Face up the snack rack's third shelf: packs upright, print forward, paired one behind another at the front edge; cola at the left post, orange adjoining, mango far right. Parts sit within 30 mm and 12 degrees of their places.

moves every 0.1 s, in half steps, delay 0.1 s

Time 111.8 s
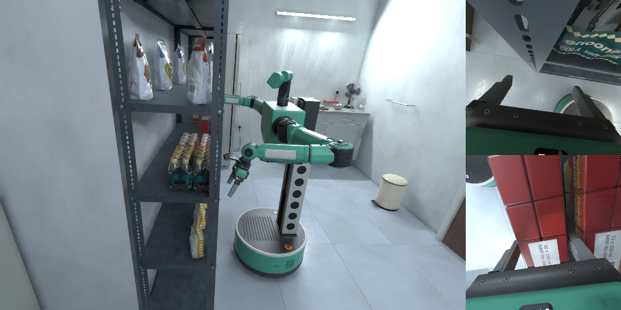C523 R475638750500600500400500496083e559593788 L507649491461592498496500600110e618588471

R533430500497502505500
R565452500495502507500
R598478500494502509527
R608496502492502510500
R606502503492502510500e626508501
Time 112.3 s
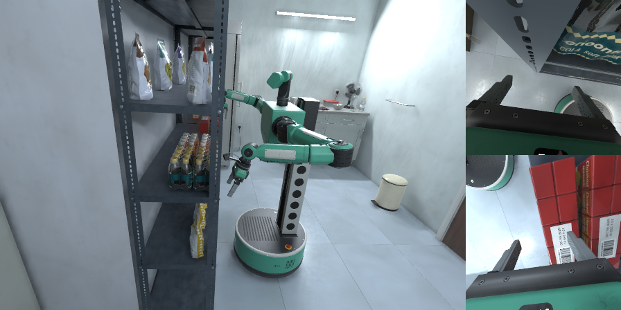C523 R488626750495600496400495497096e573592790 L507649491461592498496500600110e619588471

R596502500491502508500e617512492
R581500499493502507500e599514488 Le498500498
R549500501
R516500501
hold
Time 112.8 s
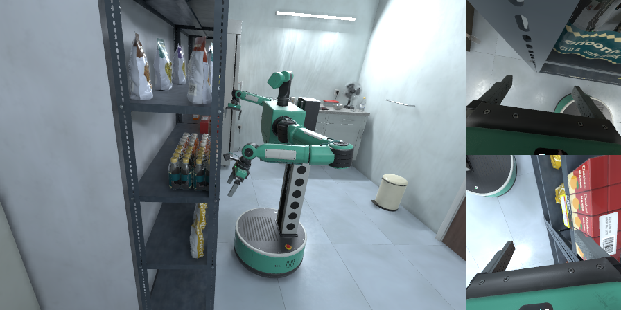C523 R511626750487599491401487500110e601595788 L508649491461592498496500600110e618588471

hold
hold
hold
hold
R502498500
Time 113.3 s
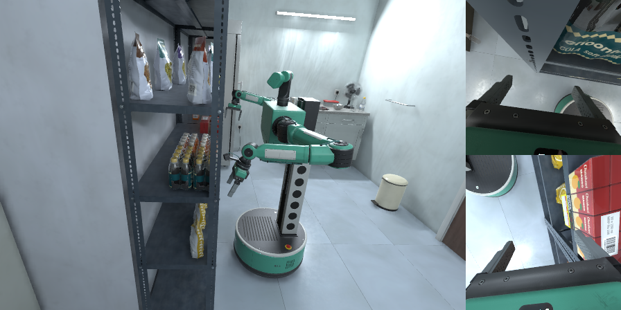C523 R511626750488599491401487500110e601595788 L507649491461592498496500600110e618588471

hold
hold
hold
hold
hold
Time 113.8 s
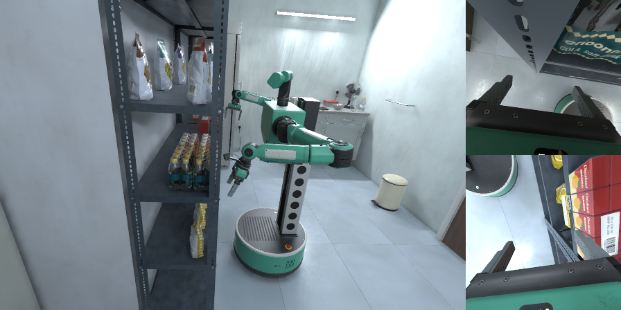C523 R511626750488599491401488500110e601595788 L507649491461592498496500600110e618588471

hold
